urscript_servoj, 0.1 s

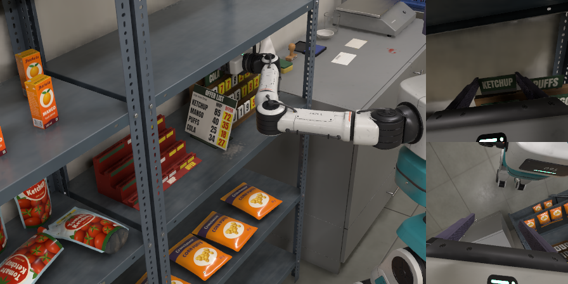R joints 161 29 -118 85 -32 109 -129, 334 -166 346, 0 0 -100, 0 100 0, 128. L joints 85 54 -81 84 5 -64 -97, 732 491 214, 83 55 -9, 55 -83 0, 103. Torso joints 331. Base. Camera -1036 1142 1040, 79 -30 -53, -37 -93 -3
servoj([2.8128, 0.4995, -2.0539, 1.4805, -0.5521, 1.9022, -2.2575]) # right
rq_move(0) # right
servoj([1.4878, 0.9417, -1.4215, 1.4662, 0.0791, -1.1131, -1.6985]) # left
rq_move(50) # left
set_torso([0.331])
set_base([0.000, 0.000, 0.0000])

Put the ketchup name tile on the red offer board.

servoj([2.8144, 0.4997, -2.0534, 1.4818, -0.5515, 1.9021, -2.2564]) # right
servoj([1.4887, 1.0258, -1.4067, 1.6426, 0.0939, -1.2083, -1.7060]) # left
rq_move(76) # left
set_base([0.000, 0.000, 0.0002])
